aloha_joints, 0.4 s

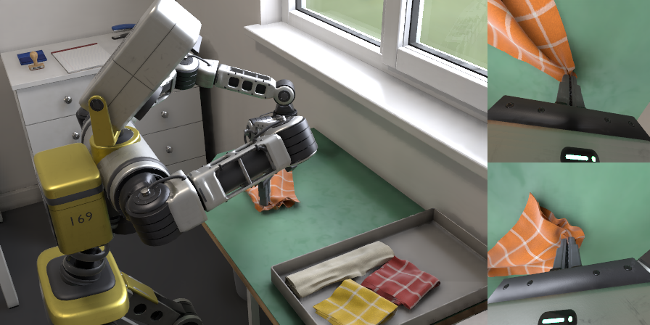R joints 104 1 -114 88 -74 68 131, 406 52 24, 1 -1 -100, -77 -64 0, 2. L joints 99 29 -118 63 113 -71 16, 564 212 20, -1 -9 -100, 20 97 -9, 2. Torso joints 300. Base. Camera -151 -1078 875, 35 79 -50, 90 -43 -5
[1.725, 0.508, -2.054, 1.108, 1.971, -1.243, 0.287, 0.02, 1.815, 0.014, -1.993, 1.528, -1.299, 1.181, 2.284, 0.02, 0.300, 0.000, 0.000, 0.000]

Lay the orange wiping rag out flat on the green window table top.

[1.725, 0.505, -2.055, 1.106, 1.968, -1.245, 0.285, 0.00, 1.812, 0.019, -1.992, 1.530, -1.299, 1.176, 2.284, 0.13, 0.300, 0.000, 0.000, 0.000]
